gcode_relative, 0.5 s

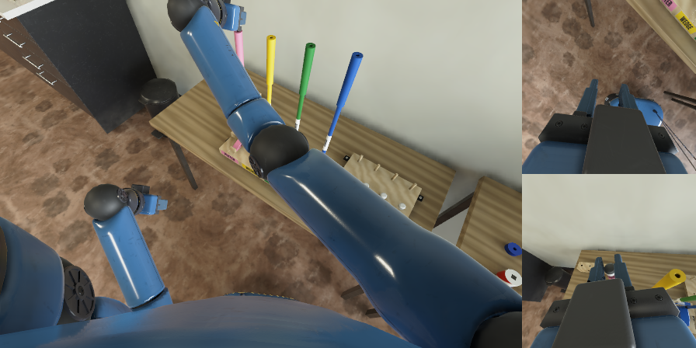R 777 148 519, 85 -23 -47, -26 -97 0, 21. L 378 350 188, 41 0 -91, 0 -100 0, 40. Base. Camera 98 8 872, 52 6 -85, 11 -99 0

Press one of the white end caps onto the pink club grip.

T1 G91 G1 X-0.6 Y0.4 Z-1.0 A-0.1 B0.1 C-0.1 S0.0
